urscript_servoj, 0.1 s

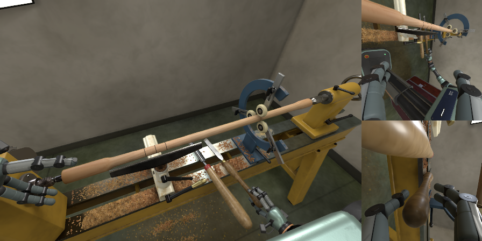R joints -46 32 85 11 36 16, 296 -401 910, 94 17 -29, 28 5 96, 50, tips 0 -34 146, 12 33 146, -12 33 147. L joints 11 67 129 -62 79 -46, 364 190 1298, -3 -77 -63, 1 -63 77, 126, tips 0 75 145, 12 -74 147, -12 -74 147. Torso joints 897. Base. Head -17 46. Camera 128 -23 1660, 66 -21 -72, -29 -96 0
servoj([-0.8062, 0.5633, 1.4753, 0.1983, 0.6317, 0.2750]) # right
rq_move(154) # right
set_thumb([0.000, -0.034, 0.146]) # right
set_index([0.012, 0.033, 0.146]) # right
set_middle([-0.012, 0.033, 0.147]) # right
servoj([0.1937, 1.1684, 2.2523, -1.0847, 1.3871, -0.8104]) # left
rq_move(0) # left
set_thumb([0.000, 0.075, 0.145]) # left
set_index([0.012, -0.074, 0.147]) # left
set_middle([-0.012, -0.074, 0.147]) # left
set_torso([0.897])
set_base([0.000, 0.000, 0.0000])
set_head([-0.2989, 0.8006])

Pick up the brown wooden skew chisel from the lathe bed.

servoj([-0.7585, 0.5473, 1.4717, 0.1609, 0.5890, 0.3027]) # right
set_thumb([0.000, -0.035, 0.146]) # right
servoj([0.1920, 1.1717, 2.2526, -1.0826, 1.3844, -0.8124]) # left
